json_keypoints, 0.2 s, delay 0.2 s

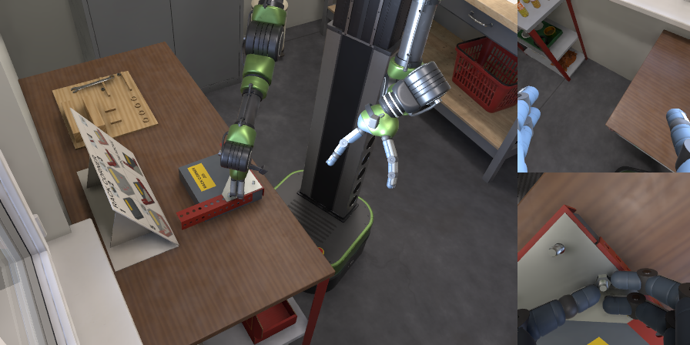R 516 -20 63, 0 0 -100, 85 53 0, 5, tips 0 -12 129, 12 15 131, -12 6 128. L 512 339 412, 62 16 -77, 12 -99 -11, 126, tips 0 75 145, 12 -74 147, -12 -74 147. Base. Camera 1267 600 1229, -54 -39 -74, -63 78 4
{"right": {"points": [516.0, -19.9, 183.0, 505.3, -26.6, 63.0, 526.7, -13.2, 63.0], "thumb": [0.0, -11.9, 128.6], "index": [11.5, 15.2, 131.2], "middle": [-11.5, 5.7, 127.6]}, "left": {"points": [437.2, 319.3, 503.7, 520.8, 266.5, 403.9, 502.8, 410.6, 419.5], "thumb": [0.0, 75.2, 145.4], "index": [11.5, -74.1, 146.5], "middle": [-11.5, -74.1, 146.5]}, "base": [0.0, 0.0, 0.000]}

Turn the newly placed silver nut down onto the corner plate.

{"right": {"points": [515.7, -20.4, 183.4, 501.6, -29.4, 63.3, 530.3, -11.0, 63.4], "thumb": [0.0, -15.5, 129.0], "index": [11.5, 16.2, 130.7], "middle": [-11.5, 15.2, 130.0]}, "left": {"points": [437.0, 319.1, 503.7, 520.7, 266.3, 404.0, 502.7, 410.4, 419.6]}}
